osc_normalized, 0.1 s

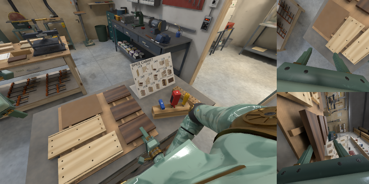R 316 -197 934, 98 -2 -20, 20 1 98, 68. L 549 251 1210, 38 0 -93, -85 -41 -34, 70. Base. Head -30 45. Camera 93 -41 1552, 61 -35 -71, -50 -87 0

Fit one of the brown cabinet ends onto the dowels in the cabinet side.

[-0.001, -0.002, -0.006, 0.007, 0.033, 0.000, 0.25, 0.000, 0.000, 0.000, 0.000, 0.000, 0.000, -0.27, 0.000, 0.000, 0.000, 0.000, 0.000]
